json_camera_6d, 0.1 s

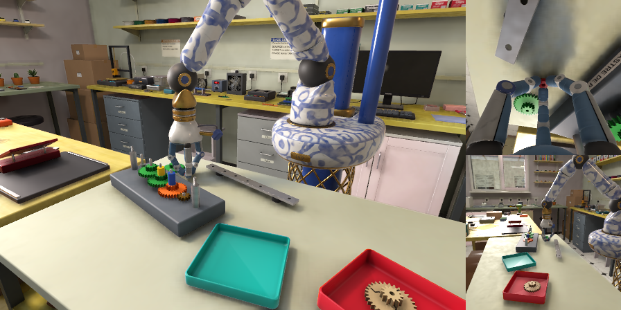R -127 46 756, -1 93 36, -71 25 -66, 11, tips 0 -14 146, 12 7 146, -12 7 146. Camera 327, 1 -93 -36
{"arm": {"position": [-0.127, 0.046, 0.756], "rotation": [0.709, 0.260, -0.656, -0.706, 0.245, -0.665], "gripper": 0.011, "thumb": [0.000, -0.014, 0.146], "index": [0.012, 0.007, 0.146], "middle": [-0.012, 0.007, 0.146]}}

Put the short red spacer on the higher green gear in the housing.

{"arm": {"position": [-0.127, 0.043, 0.755], "rotation": [0.709, 0.259, -0.656, -0.706, 0.246, -0.664], "gripper": 0.000, "thumb": [0.000, -0.009, 0.144], "index": [0.005, 0.003, 0.142], "middle": [-0.004, 0.003, 0.142]}}
